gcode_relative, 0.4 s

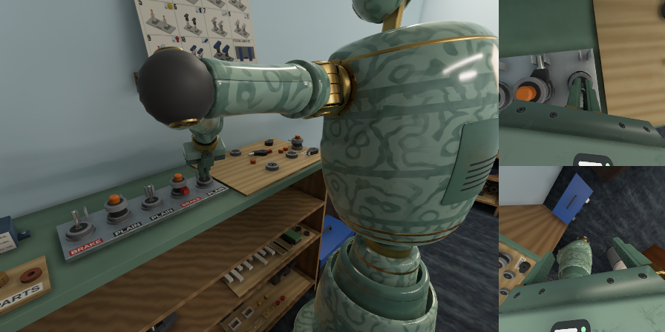R 409 -377 177, 0 0 -100, -38 -93 0, 110. L 362 423 58, 47 -4 -88, -9 -100 0, 7. Base. Camera -303 610 371, 81 -43 -40, -47 -88 -2

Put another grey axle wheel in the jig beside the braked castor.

T2 G91 G1 X4.9 Y0.2 Z-3.4 A0.6 B7.3 C-0.1 S29.8
